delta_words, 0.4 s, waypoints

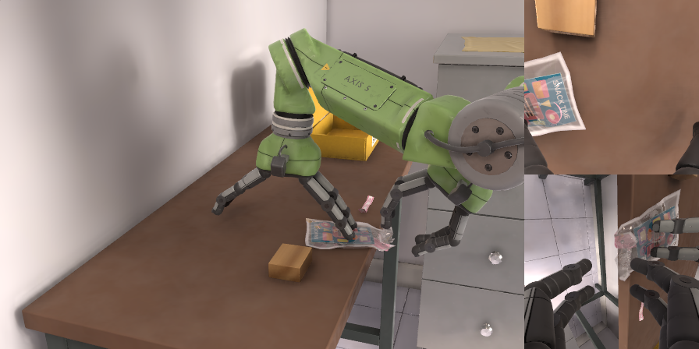R 206 385 771, -57 79 23, -73 -62 29, 44, tips 18 -30 147, 18 30 147, -18 30 147, -18 -30 147. L 20 382 791, -11 99 -1, -96 -10 27, 126, tips 18 101 127, 18 -104 128, -18 -103 128, -18 102 129. Base. Camera 1175, -1 35 94, 100 3 0

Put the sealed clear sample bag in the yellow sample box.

R left 13 down 1 away 5 close 1t500500500i500499500m500499500 L right 0 tipaway 0t500500500i500502500m500499499r500500500 B500500500
